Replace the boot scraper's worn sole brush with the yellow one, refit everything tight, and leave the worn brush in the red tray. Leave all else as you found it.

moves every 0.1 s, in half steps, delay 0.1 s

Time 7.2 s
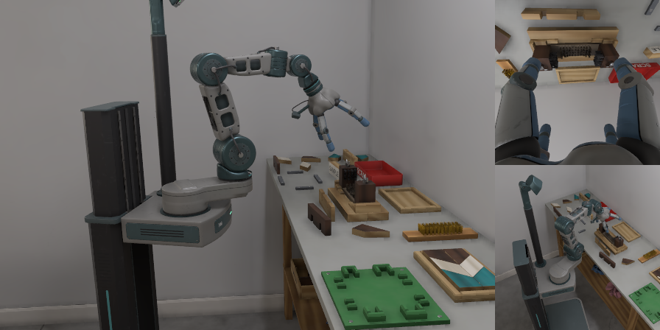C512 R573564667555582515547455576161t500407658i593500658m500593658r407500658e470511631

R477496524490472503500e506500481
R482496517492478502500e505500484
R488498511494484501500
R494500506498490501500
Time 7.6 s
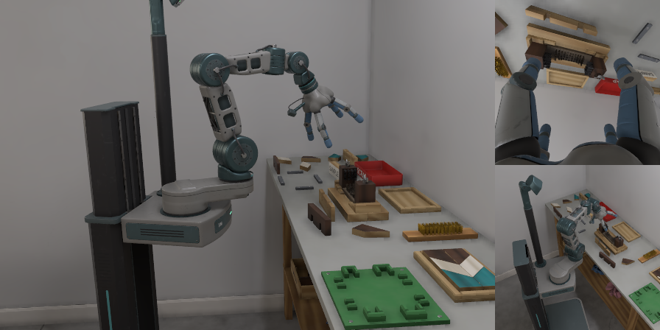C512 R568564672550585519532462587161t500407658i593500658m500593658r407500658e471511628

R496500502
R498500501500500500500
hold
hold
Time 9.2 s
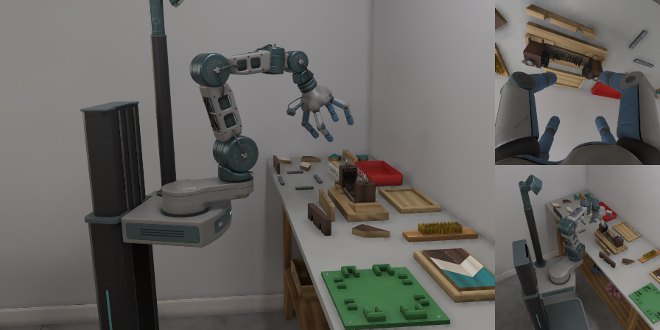C512 R568563673549585520529462588100t500442658i561500658m500561658r439500658e471511628

Rt500512500i489500500m500489500r511500500 B500500522
Rt500512500i488500500m500488500r512500500 B500500529
Rt500511500i488500500m500488500r512500500 B500500535
Rt500506500i488500500m500488500r512500500 B500500542
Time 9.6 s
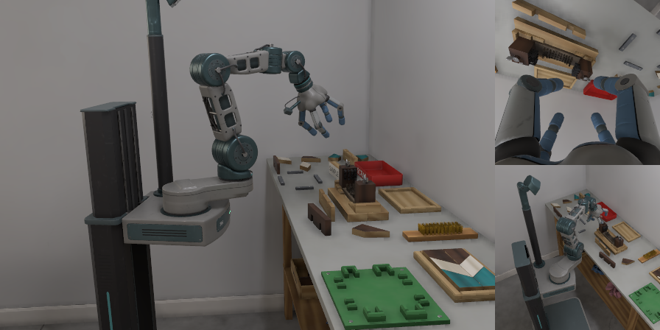C512 R563563685547585524521462590072t500457658i548500658m500548658r452500658e471511631

R499500503t500504499i494500499m500494499r506500499 B500500547
Rt500512496i483500495m500483495r517500495 B500500553
Rt500501500i498500500m500498500r502500500 B500500558
Rt500498501 B500500563
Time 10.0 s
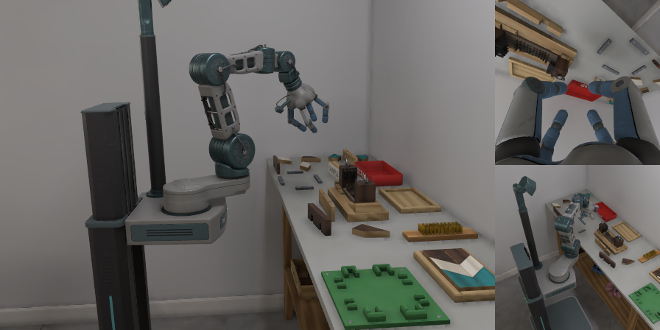C512 R552563705543585531507462592050t500466656i535500656m500535656r465500656e470511638

Ri505500502m500505502r495500502 B500500567
B500500571
R498498501 B500500574
B500500577
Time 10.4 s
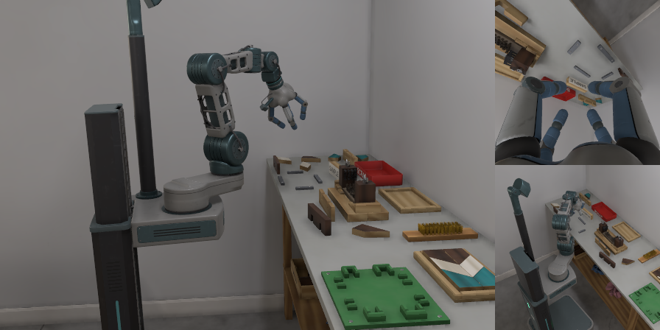C512 R533563729535585540487463592060t500461658i539500658m500539658r461500658e467511645

B500500580
B500500582
B500500583
B500500583
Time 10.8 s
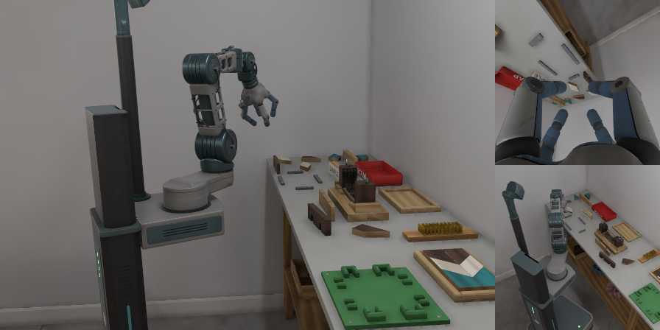C512 R504563751524585547464463586060t500460658i539500658m500539658r461500658e461511653

B500500583
B500500582
B500500581
B500500579
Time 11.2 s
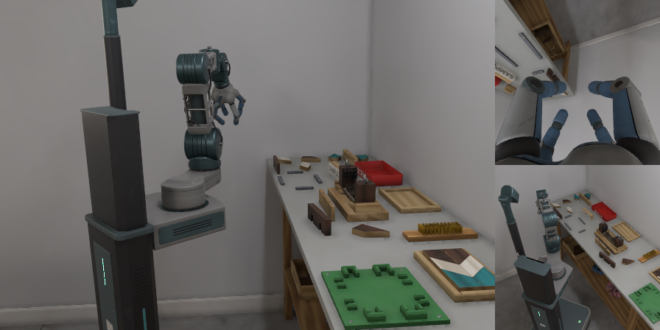C512 R471563765512585552444463574060t500460658i539500658m500539658r461500658e454511660

B500500576
B500500573
B500500569
R502500499 B500500565
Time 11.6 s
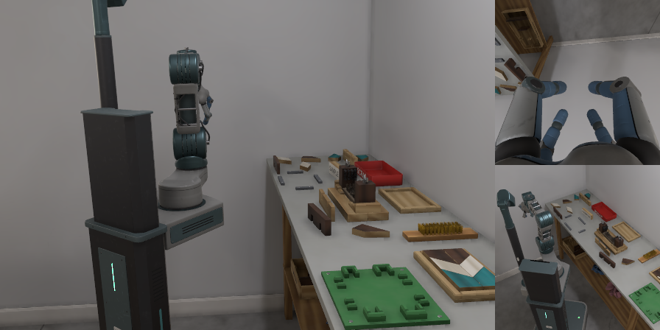C512 R439563770500585553429463559060t500460658i539500658m500539658r461500658e446511664

B500500560
B500500555
B500500549
B500500543
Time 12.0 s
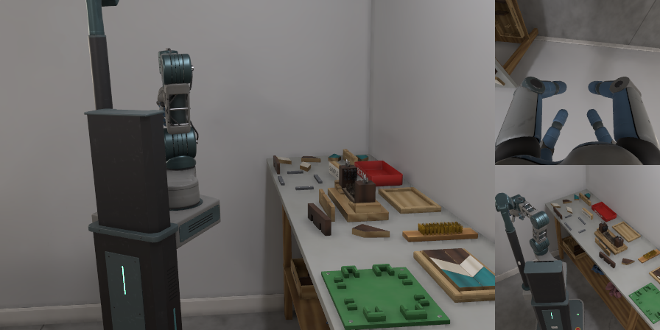C512 R412563769490585552419463545060t500460658i539500658m500539658r461500658e440511666

B500500537
R503500501 B500500531
B500500524
B500500517
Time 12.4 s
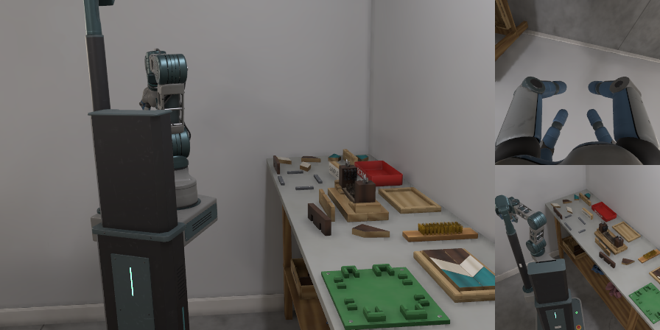C512 R400563767485585551415463537060t500460658i539500658m500539658r461500658e436511666

R503500501 B500500510
hold
B501500495
B504500485
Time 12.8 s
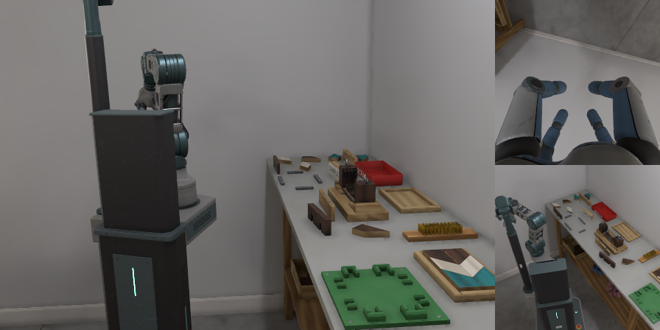C512 R399563766485585551415463537060t500460658i539500658m500539658r461500658e436511666

R500500500 B506500475
B508500466
R502500499 B510500457
R503500501 B512499450
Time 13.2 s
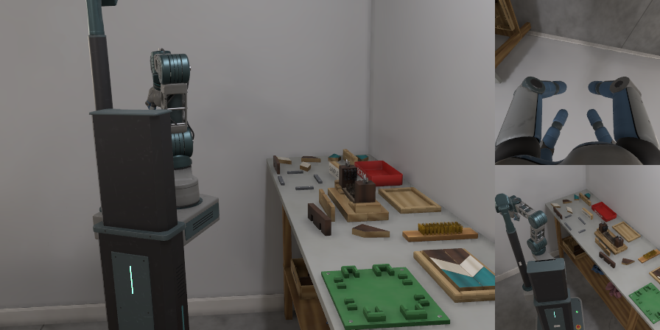C512 R414563772490585552419463545060t500460658i539500658m500539658r461500658e441511669

B514499443
B516499438
B517499432
R502500499 B518499427
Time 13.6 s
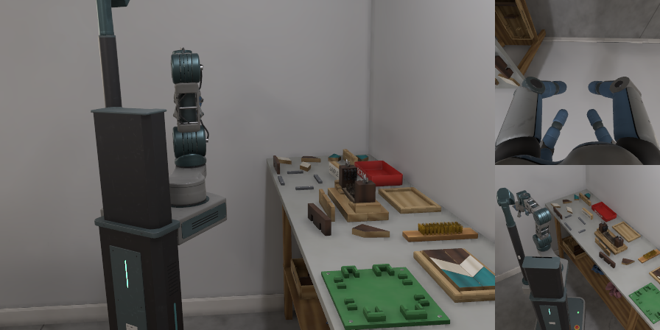C512 R445563780500585553429463559060t500460658i539500658m500539658r461500658e451511673

B519499424
B520499422
B520498420
B520498420
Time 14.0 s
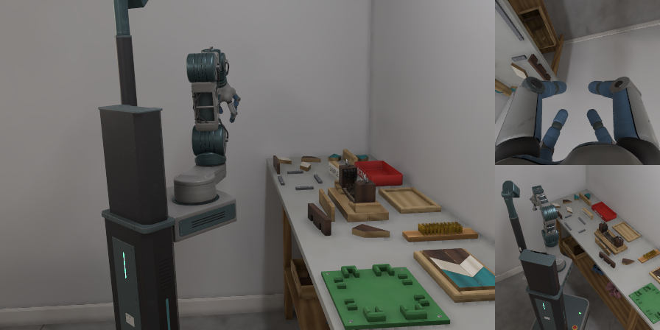C512 R485563780512585552445463575060t500460658i539500658m500539658r461500658e465511675

R502498499 B519498422
B519498425
B518498428
B517499433
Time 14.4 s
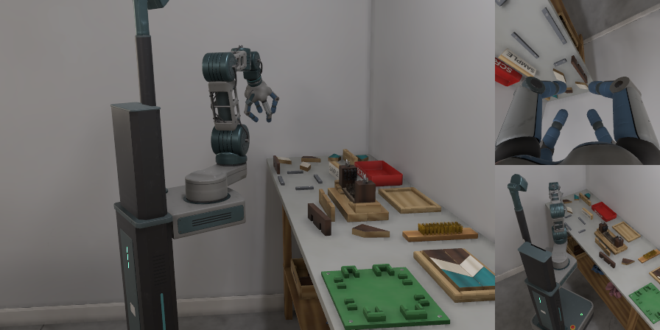C512 R523563771524585547464463586060t500460658i539500658m500539658r461500658e479511674

B516499438
B514499444
R500500500 B512499451
B510499459
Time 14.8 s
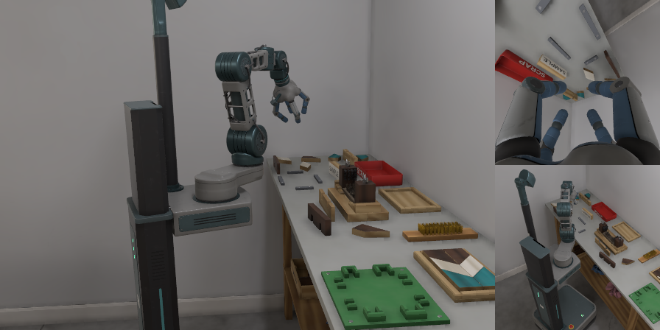C512 R549563759532585542480462590060t500460658i539500658m500539658r461500658e489511671

R496500502 B508499467
B506499476
B504499485
R498500501
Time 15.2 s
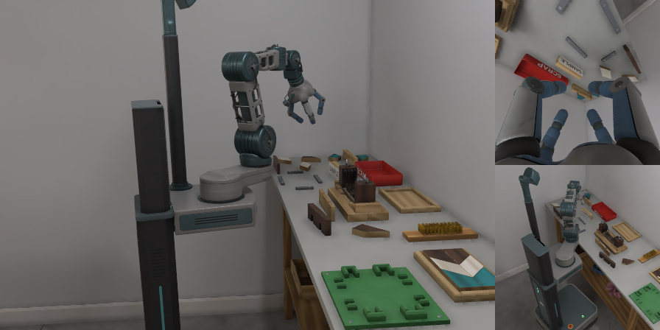C512 R560563752535585540487462592060t500460658i539500658m500539658r461500658e493511669

hold
hold
hold
hold
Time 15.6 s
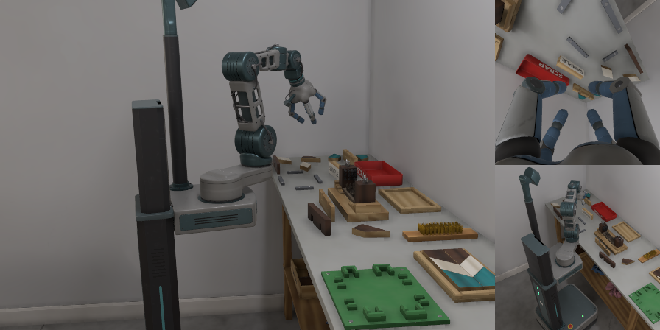C512 R560563752535585540487463592060t500460658i539500658m500539658r461500658e493511669

R504502482499504503500 B500500500
R508506459500510504500
R513512427499520507500
R517516402499526510500
